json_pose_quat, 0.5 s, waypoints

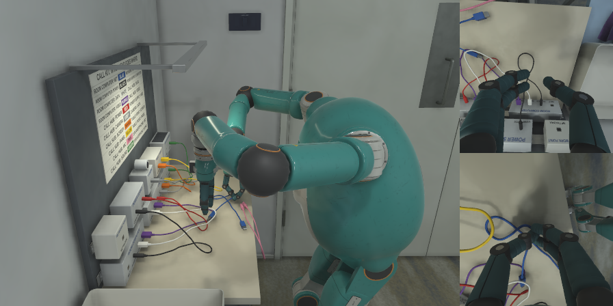R 345 -165 27, 0 0 -100, -95 30 0, 0, tips 0 -4 144, 12 0 145, -12 0 145. L 424 169 183, 3 0 -100, 0 100 0, 21, tips 0 20 145, 12 -19 146, -12 -18 146. Base. Camera 339 1010 682, 2 -93 -38, -100 -2 -1
{"right": {"position": [0.345, -0.165, 0.027], "rotation": [0.000, -0.590, 0.807, 0.001], "gripper": 0.000, "thumb": [0.000, -0.004, 0.144], "index": [0.012, 0.000, 0.145], "middle": [-0.012, 0.000, 0.145]}, "left": {"position": [0.424, 0.169, 0.183], "rotation": [0.017, 0.000, 1.000, -0.001], "gripper": 0.021, "thumb": [0.000, 0.020, 0.145], "index": [0.012, -0.019, 0.146], "middle": [-0.012, -0.018, 0.146]}, "base": [0.000, 0.000, 0.000]}

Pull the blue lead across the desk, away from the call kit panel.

{"right": {"position": [0.343, -0.174, 0.027], "rotation": [0.000, -0.595, 0.804, 0.001], "thumb": [0.000, 0.026, 0.122], "index": [0.012, -0.024, 0.130], "middle": [-0.012, -0.024, 0.129]}, "left": {"position": [0.425, 0.170, 0.182]}, "base": [0.001, 0.000, 0.000]}
